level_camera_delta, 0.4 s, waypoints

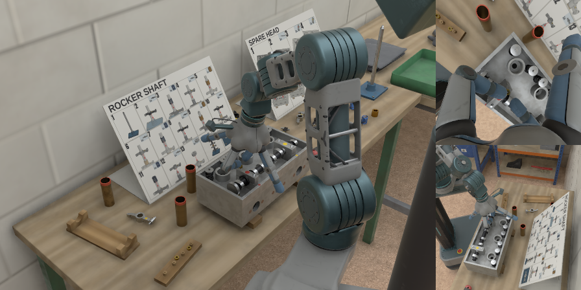R 47 767 1004, -17 98 13, 63 0 78, 15, tips 0 -17 128, 124 0 138, 0 17 128, -124 0 138. Base. Camera 908, -1 57 82, 100 1 0

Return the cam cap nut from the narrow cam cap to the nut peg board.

R499513499501500499501t500500500i500500500m500500500r500500500
